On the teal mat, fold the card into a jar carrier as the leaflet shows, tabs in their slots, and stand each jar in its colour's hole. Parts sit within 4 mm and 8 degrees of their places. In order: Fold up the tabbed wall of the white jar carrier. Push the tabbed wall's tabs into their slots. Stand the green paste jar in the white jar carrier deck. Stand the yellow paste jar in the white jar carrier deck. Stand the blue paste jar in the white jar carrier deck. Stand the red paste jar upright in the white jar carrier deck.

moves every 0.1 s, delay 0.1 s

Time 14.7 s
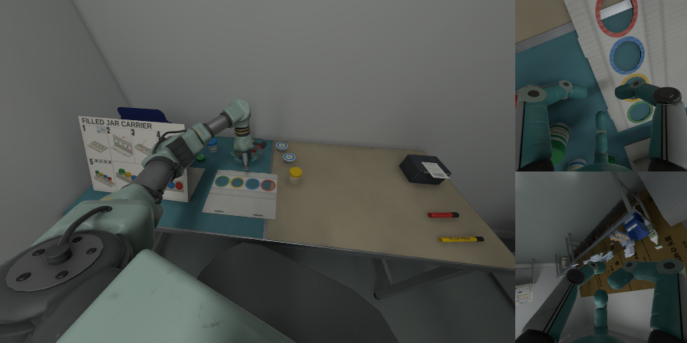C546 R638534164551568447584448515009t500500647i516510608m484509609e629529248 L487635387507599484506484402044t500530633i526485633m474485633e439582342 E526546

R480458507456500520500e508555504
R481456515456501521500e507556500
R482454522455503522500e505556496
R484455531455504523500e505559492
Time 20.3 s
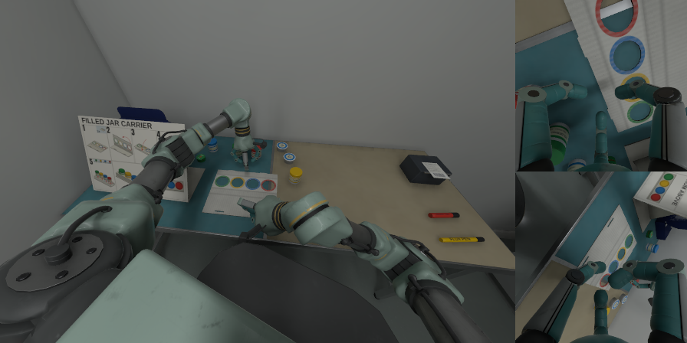C546 R497614314456577547497446584009t500500647i516510608m484509609e582606277 L487635387507598484506484402044t500530633i526485633m474485633e439582341 E526546

R505497504503504493500e493495506
R504496504503503494500e493496506
R503496503503503495500e494497505
R503497502502502496500e495498503
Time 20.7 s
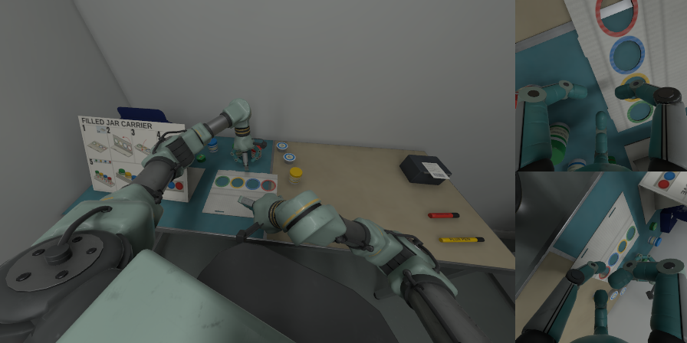C546 R499614316465578552496443582009t500500647i516510608m484509609e579604280 L487635387507598484506484402044t500530633i526485633m474485633e439582341 E526546

R502496502502502496500
R502496501502502497500
R501497501
R502497500502501499500
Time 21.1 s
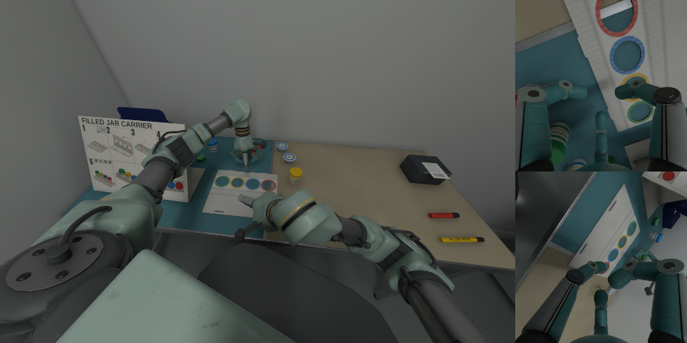C546 R499613317469578555496442581009t500500647i516510608m484509609e577603282 L487635387507598484506484402044t500530633i526485633m474485633e439582341 E526546

Re498503499
hold
hold
hold
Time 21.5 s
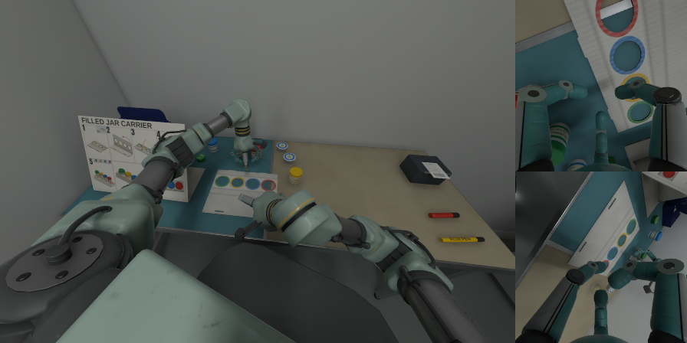C546 R500613317470578556496441580009t500500647i516510608m484509609e577603282 L487635387507598484506484402044t500530633i526485633m474485633e439582341 E526546

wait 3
R501498497
hold
hold
R500498498
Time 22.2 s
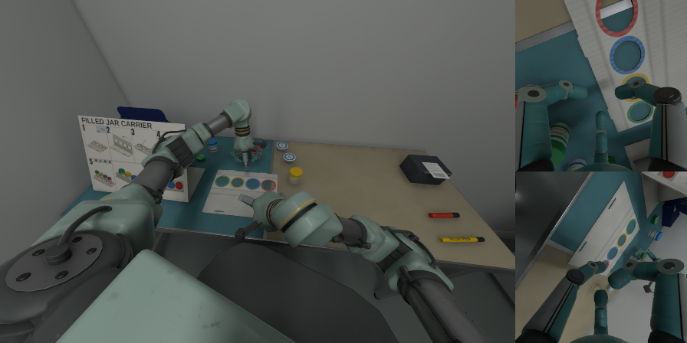C546 R500612317470577556496441580009t500500647i516510608m484509609e577603282 L487635387507598484506484402044t500530633i526485633m474485633e439582341 E526546

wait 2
R497507502 L500506499500500499500
R493515507 L501514499499499498500
R489525511 L501521500499499497500
R487528514500500500500 L501522500499499497500
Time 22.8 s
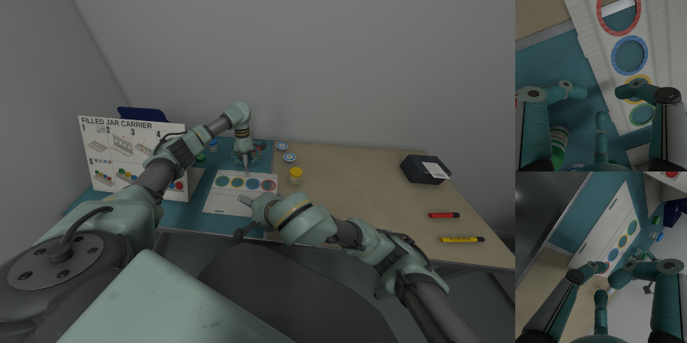C546 R498616319470578556496441581009t500500647i516510608m484509609e576605281 L488638387509598483507483402044t500530633i526485633m474485633e439583341 E526546

R487531515 L500518499
R487531515 L500513499
R487532514 L501509498
R487531514500500500500 L501506498
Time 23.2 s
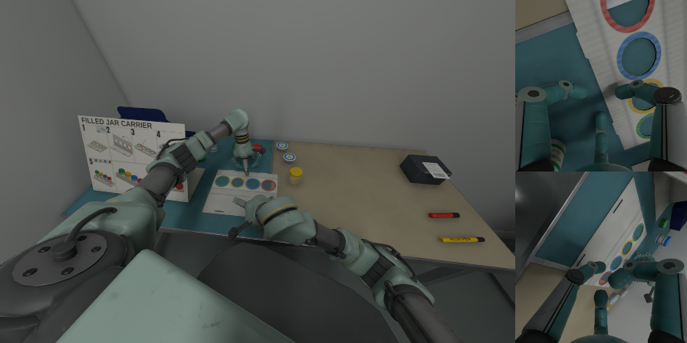C546 R494626324471578555496441581009t500500647i516510608m484509609e571613276 L488644387511598483507482402044t500530633i526485633m474485633e441587340 E526546

R487530514 L500503498500500500500
R489528513 L500501499
R492524509
R496519504
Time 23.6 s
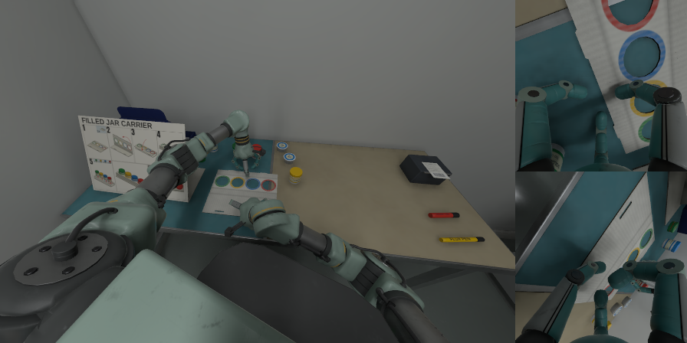C546 R489638330471578555496441581009t500500647i516510608m484509609e567617273 L488646388511598483507482402044t500530633i526485633m475486632e441588340 E526546

R499511500
Lm499498501
hold
hold
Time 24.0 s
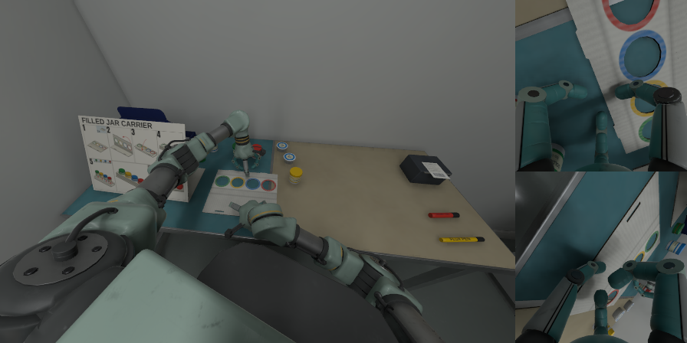C546 R488642331471578555496441581009t500500647i516510608m484509609e567619272 L488646388511598483507482402044t500530633i526485633m474486632e441588340 E526546

R500499499 Lm499497502
R500501499
R500504499 Lm498497502
R501507499
R501507499 Lm498497502
